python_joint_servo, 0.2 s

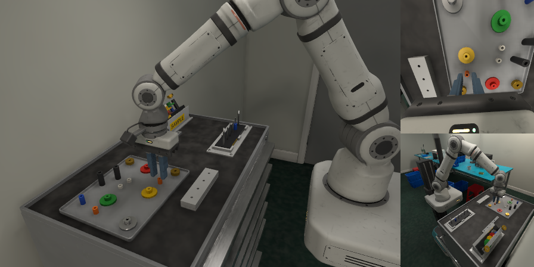R joints -25 29 99 0 52 -63, 551 229 39, 0 0 -100, 100 -3 0, 20. Torso joints 517. Base. Camera 207 726 457, 36 -81 -46, -92 -40 -2
arm.servo_j([-0.436, 0.503, 1.728, -0.002, 0.909, -1.107])
arm.gripper.move(0.020)
torso.move(0.517)
base.move(0.000, 0.000, 0.000)

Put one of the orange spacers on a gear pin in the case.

arm.servo_j([-0.436, 0.509, 1.735, -0.001, 0.896, -1.108])
